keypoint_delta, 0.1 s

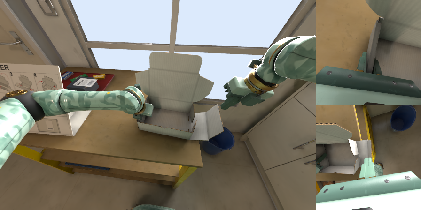R 254 294 275, -15 96 23, 98 17 -7, 0. L -67 426 348, 11 88 46, 97 0 -23, 13. Base. Camera 1250, 0 72 69, 100 0 0

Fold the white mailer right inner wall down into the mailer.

R540549489468484519466490517 L500514500500497506500496506 B500500500
